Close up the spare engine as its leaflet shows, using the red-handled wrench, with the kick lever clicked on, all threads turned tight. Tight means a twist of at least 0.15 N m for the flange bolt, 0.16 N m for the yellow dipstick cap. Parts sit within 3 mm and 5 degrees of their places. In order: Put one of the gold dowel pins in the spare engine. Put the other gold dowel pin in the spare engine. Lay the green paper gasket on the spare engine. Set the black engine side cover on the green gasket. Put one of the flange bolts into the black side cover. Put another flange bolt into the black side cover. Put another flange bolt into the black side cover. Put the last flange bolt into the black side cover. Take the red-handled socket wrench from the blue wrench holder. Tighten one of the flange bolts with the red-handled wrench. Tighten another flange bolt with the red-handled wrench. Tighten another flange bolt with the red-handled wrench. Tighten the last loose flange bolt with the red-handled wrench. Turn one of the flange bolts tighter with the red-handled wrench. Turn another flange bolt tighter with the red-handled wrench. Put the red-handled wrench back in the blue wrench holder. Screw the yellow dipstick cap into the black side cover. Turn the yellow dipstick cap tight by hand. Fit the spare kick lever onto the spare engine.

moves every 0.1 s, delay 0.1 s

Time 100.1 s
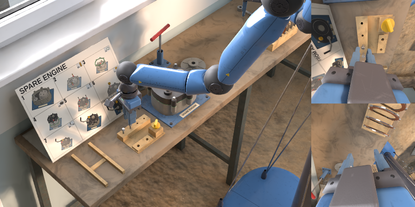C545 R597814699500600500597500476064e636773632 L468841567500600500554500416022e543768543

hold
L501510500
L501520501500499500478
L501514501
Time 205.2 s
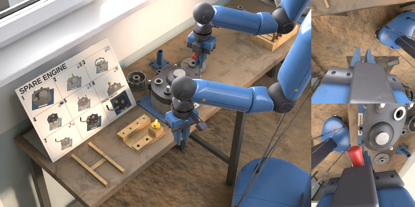C545 R534810611500600500419500559009e610771628 L514814518500600500588500547019e591773527

R499500501500557500500
R500500501500557500500
R500500501500557501500
R500500501500556500500
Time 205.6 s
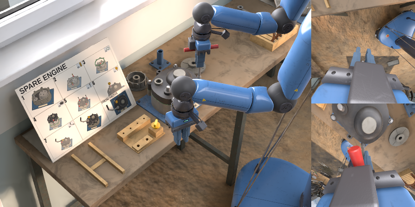C545 R534810612500600500493500600009e610771628 L514814518500600500588500547019e591773527

R500500501500556500500
R501500501500557500500
R501500501500557500500
R501500501500556500500
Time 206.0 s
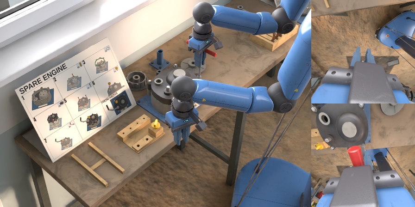C545 R534811612500600500572500569009e610771628 L514814518500600500588500547019e591773527

R501500500500556501500
R501500500500557501500
R501500500500557500500
R501500500500556500500
